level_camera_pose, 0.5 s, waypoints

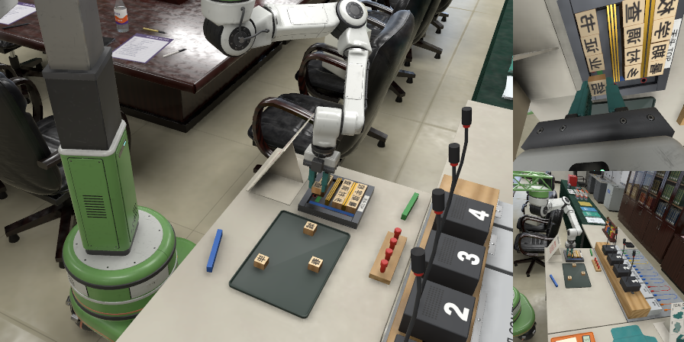R 211 970 1213, -1 100 0, 90 1 -43, 29. Base. Camera 1042, 2 61 80, 100 -3 0
R553743553499600500590501457029 B500500500

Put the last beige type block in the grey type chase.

R553744553499600500590501457019
